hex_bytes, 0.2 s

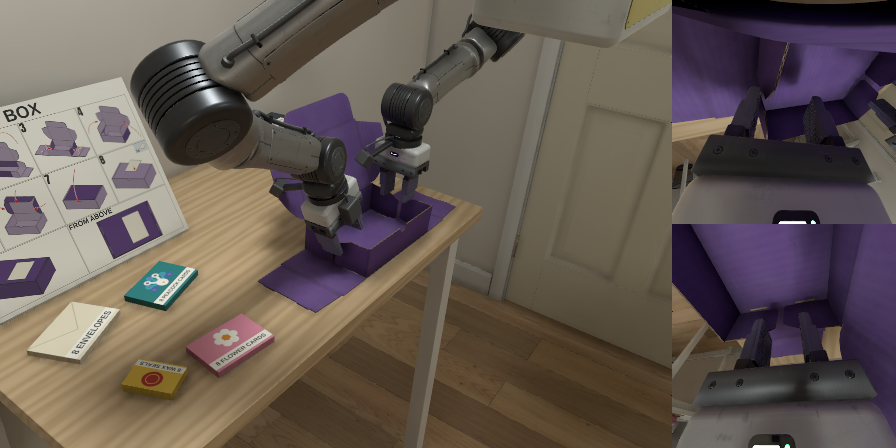R 146 539 1059, 0 100 0, -79 0 61, 36. L 37 550 904, 28 93 26, 55 -37 75, 55. Base. Camera 1408, 2 51 86, 100 -5 0

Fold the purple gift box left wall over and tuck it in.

8008008008008008009BE7E87CA87F9646B87A77A8800800800
